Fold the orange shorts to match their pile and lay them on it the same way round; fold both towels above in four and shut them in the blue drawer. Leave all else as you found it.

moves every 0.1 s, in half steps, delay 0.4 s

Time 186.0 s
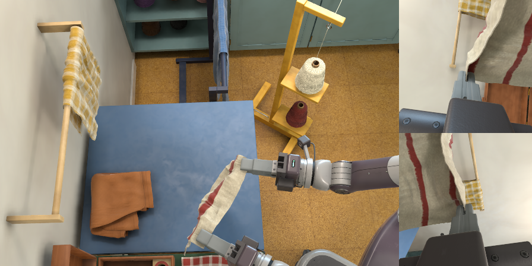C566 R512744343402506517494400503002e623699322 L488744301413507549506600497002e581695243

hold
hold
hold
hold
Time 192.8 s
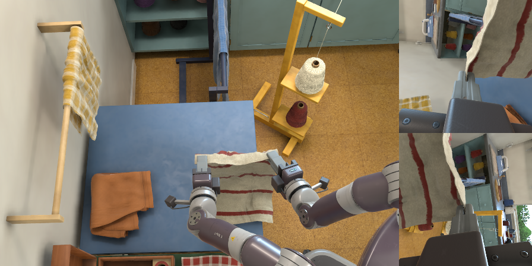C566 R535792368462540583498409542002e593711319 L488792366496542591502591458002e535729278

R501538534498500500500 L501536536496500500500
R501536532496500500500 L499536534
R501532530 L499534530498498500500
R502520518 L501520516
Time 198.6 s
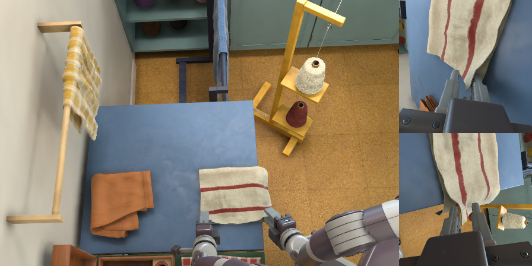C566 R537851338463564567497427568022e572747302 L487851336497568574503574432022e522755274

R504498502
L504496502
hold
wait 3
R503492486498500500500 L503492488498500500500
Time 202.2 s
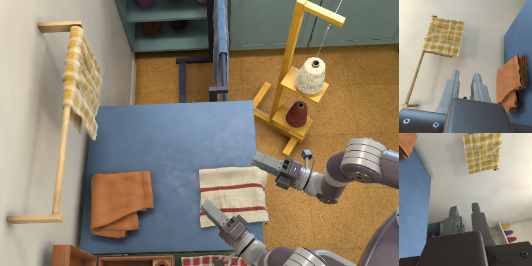C566 R523800370409490539511401498022e583738342 L489800335428491568489599501022e544740279

R495486539511488507500 L512486523511488509500
R495488535509490507500 L510488521509490507500
R495490529507492507500 L510488519509492507500
R496492526507492507500 L510490517509492505500
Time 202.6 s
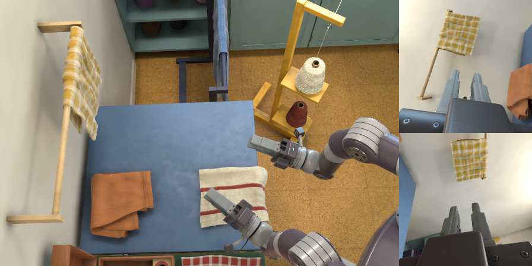C566 R521796381406477527521403490022e587742355 L492796342422478558480597510022e550744288

R496492524507494505500 L507492515507494505500
R498492520506494503500 L507492513505494506500
R499494510 L505496508
R500496502
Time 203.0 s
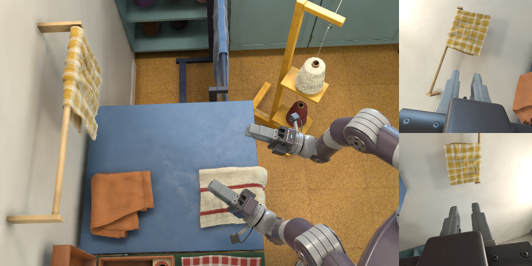C566 R520794389406471518527405486022e590745363 L494794347419470550473595515022e554749293

L502498496
L502498496502500500500
hold
hold
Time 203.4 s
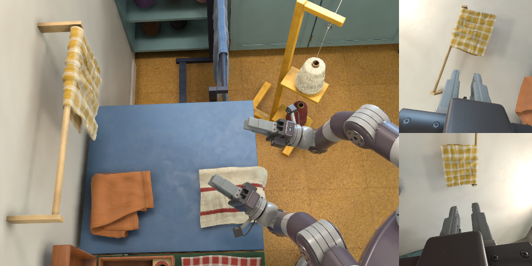C566 R520793393406468514530406483022e591748367 L495793350418466546470594517022e556751296

hold
hold
R499498494 L499498494
L499498492
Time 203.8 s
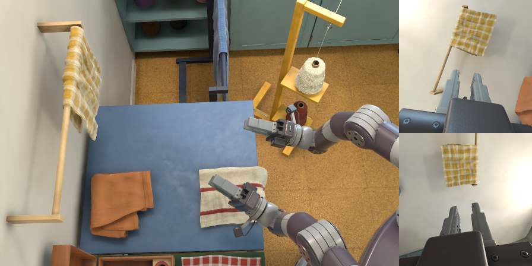C566 R519793393406468514529406483022e591748367 L495793350418466546470594517022e556751296

L499498494
R502496496
hold
hold
B501498501
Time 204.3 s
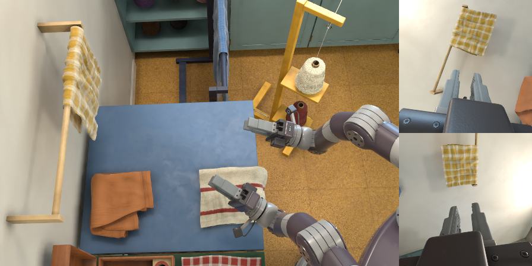C566 R519793393406468514529406483022e591748367 L495793350418466546470594517022e556751296

B504494505
B508486511
B512478517
B516471523
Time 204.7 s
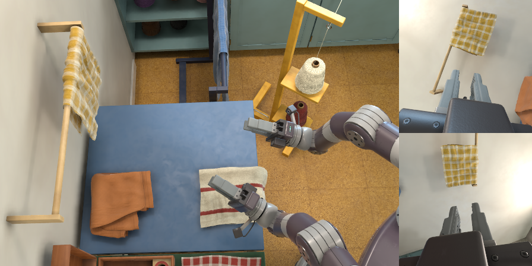C566 R519793393406468514529406483022e591748366 L495793349418466546470594517022e556751296

R502500504500500502500 B521464528
B524458533
B528452537
B530449540
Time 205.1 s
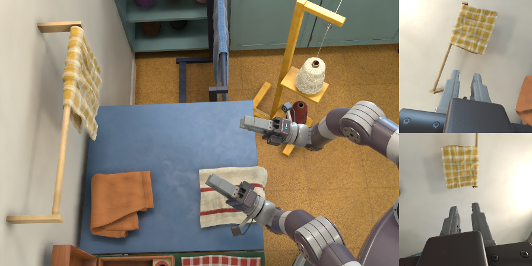C566 R516792395406468511530406484022e588748372 L492793351417466544470594517022e555751300

B533444544
B535442547
B536440548
B536440548
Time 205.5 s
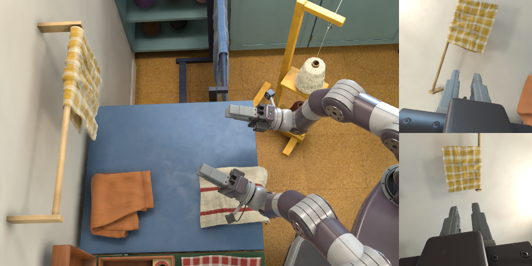C566 R504793405405468502532406487022e578748388 L485793359413466536469594513022e552751314

B536439548
B535441546
B535443545
B532447543
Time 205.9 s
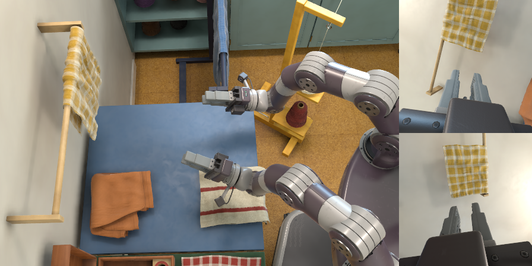C566 R485793416406468489533406492022e561748409 L473793368409466523467594509022e546751332

B529451539
B526455535
B523461531
B519467526
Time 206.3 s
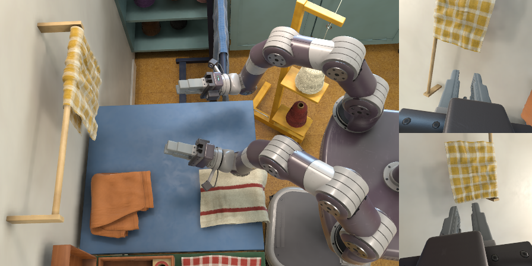C566 R465793425409467476534406496022e541748429 L459793376407466510466594504022e536751351

B515474520
B510482515
B505490508
hold
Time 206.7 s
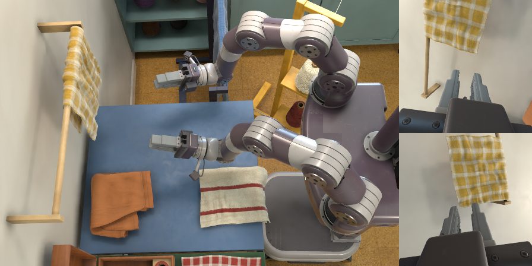C566 R448793430412467466535406500022e523748441 L448793380406466500466594500022e528751363

hold
hold
R500500500
hold
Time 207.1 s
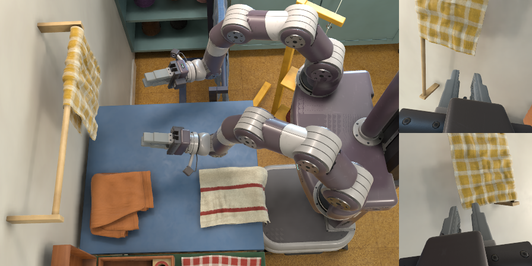C566 R441793431413468462534406502022e516748446 L443793381406466496466594499022e524751368

hold
hold
hold
hold
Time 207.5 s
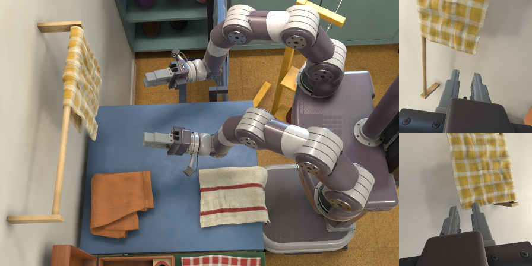C566 R441793431413468462534406502022e516748447 L443793381406466496466594499022e524751369

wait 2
R502496498 L502496498
Re504502498 Le504502498
Re508504497 Le506504495
Re510504497 Le506504495
Re506502497 Le506502495
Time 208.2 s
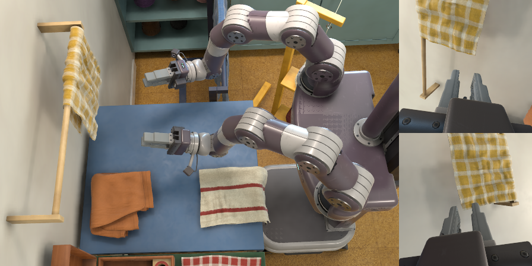C566 R441793431413468462534406502022e516748447 L443793381406466496466594499022e524751369

Re504502498 Le504504498
Re502502498 Le502502498
Re502502498 Le500502498
Re502502500 Le500502500
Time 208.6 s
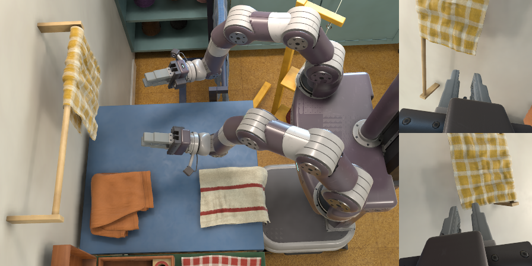C566 R441793431413468462534406502022e517749446 L443793381406466496466594499022e525752368

hold
hold
hold
hold
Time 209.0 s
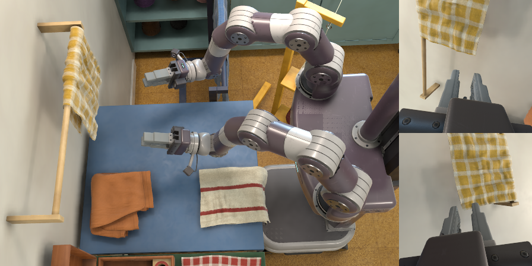C566 R441793431413468462534406502022e518749446 L443793381406466496466594499022e525752368

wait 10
R486492501501500506538 L486494499501500508538
R468486503499500514500 L468488501499500514500
R448482505500500522500 L446484503498500522500
R436480508499500528500 L436482504499500528500
R444482507498500526500 L446484501498500526500
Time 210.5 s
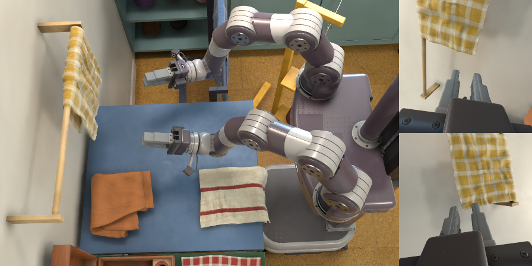C566 R441793431413468462534406502022e518749446 L443793381406466496466594499022e525752368

R462486505500502518500 L464486499500500518500
R484488501501502510500 L484488499499500510500
hold
L504496498
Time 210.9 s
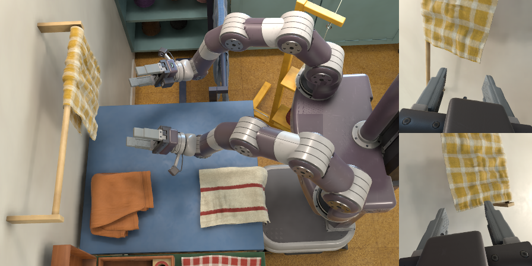C566 R431789432420454462548413502060e513758446 L432790382413452496452587498060e519762366

hold
hold
hold
L502498498
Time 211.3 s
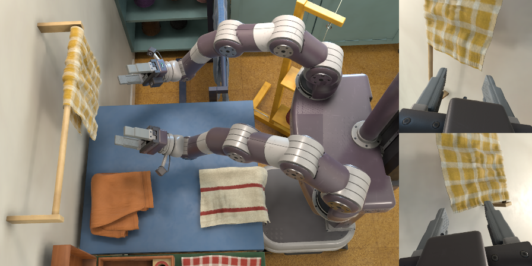C566 R425787433424447462556417502060e510763446 L427788383417444496444583497060e516769366

L500498498
hold
hold
hold
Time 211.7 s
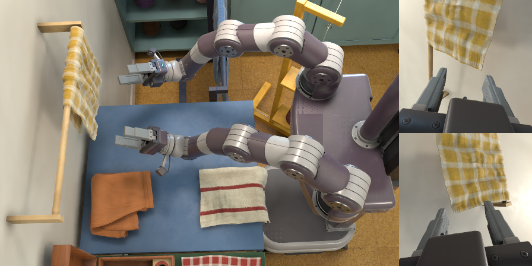C566 R425787433424448462556417502060e510763446 L427788382417444496444583497060e516769366

R490496499500500504500 L490496499500500504500
R474496500499500508500 L472494501501500506500
R456494500499500512500 L452492500501500508500
R444490497499500514500 L438488500499500510500
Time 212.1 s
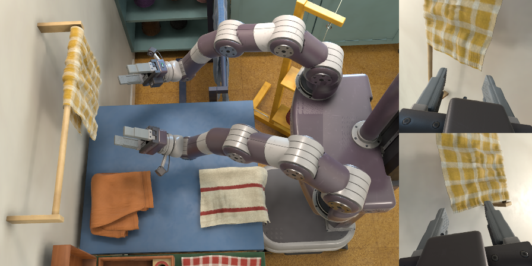C566 R425787433424448462556417502060e510763446 L427788382417444496444583497060e516769365

R441484493501500510500 L434480498499500510500
R447478491 L440474497
R461474489 L455472496
R475476490 L472476497
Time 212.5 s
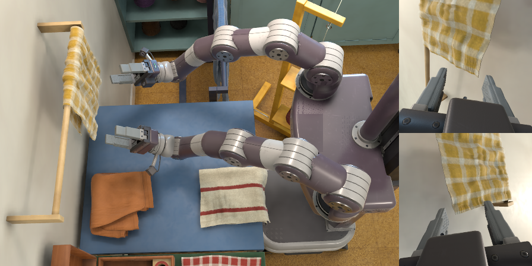C566 R418786433428442463561421503060e507769445 L418787383420440496440580497060e513775365

R487486493 L488486497
L498494498
hold
hold
